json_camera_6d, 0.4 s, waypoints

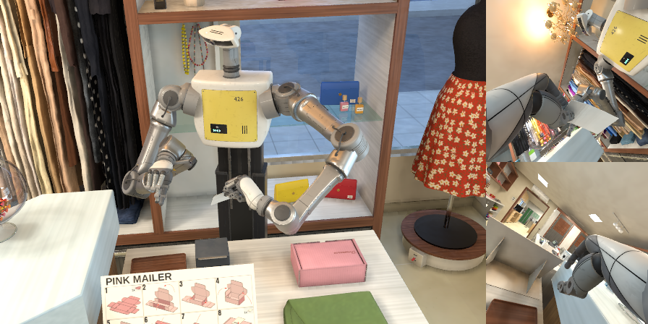R -273 124 1564, -8 97 -22, -13 -23 -96, 18, tips 15 27 134, 17 74 135, 7 47 80, -11 44 71. L -53 96 1553, -75 19 63, 32 94 9, 0, tips 17 -43 133, 18 -54 135, 7 -48 68, -11 -46 60. Base. Camera 1118, -3 -89 -45
{"right": {"position": [-0.273, 0.124, 1.564], "rotation": [0.988, 0.050, -0.147, -0.132, -0.232, -0.964], "gripper": 0.018, "thumb": [0.015, 0.027, 0.134], "index": [0.017, 0.074, 0.135], "middle": [0.007, 0.047, 0.080], "ring": [-0.011, 0.044, 0.071]}, "left": {"position": [-0.053, 0.096, 1.553], "rotation": [0.582, -0.266, 0.768, 0.316, 0.945, 0.087], "gripper": 0.000, "thumb": [0.017, -0.043, 0.133], "index": [0.018, -0.054, 0.135], "middle": [0.007, -0.048, 0.068], "ring": [-0.011, -0.046, 0.060]}, "base": [0.000, 0.000, 0.000]}

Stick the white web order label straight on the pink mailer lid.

{"right": {"position": [-0.274, 0.094, 1.549], "rotation": [0.988, 0.050, -0.147, -0.132, -0.233, -0.964], "gripper": 0.018, "thumb": [0.014, 0.026, 0.134], "index": [0.016, 0.075, 0.135], "middle": [0.007, 0.047, 0.081], "ring": [-0.011, 0.044, 0.072]}, "left": {"position": [-0.054, 0.066, 1.537], "rotation": [0.582, -0.265, 0.768, 0.316, 0.945, 0.087], "gripper": 0.000, "thumb": [0.026, -0.058, 0.128], "index": [0.020, -0.042, 0.130], "middle": [0.007, -0.048, 0.068], "ring": [-0.011, -0.045, 0.061]}, "base": [0.000, 0.000, 0.000]}
